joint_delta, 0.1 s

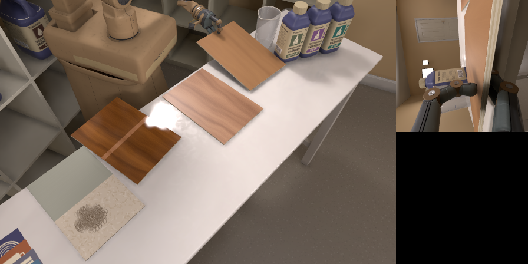R joints -75 82 76 -109 100 -53, 350 244 932, 91 -38 -18, -17 7 -98, 3, tips 0 11 97, 10 29 125, -10 28 125. Torso joints 516. Camera 669 -721 1650, -24 54 -81, 91 41 0

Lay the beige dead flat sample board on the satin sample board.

R498485516485521494497t500504495i500489499m500488498
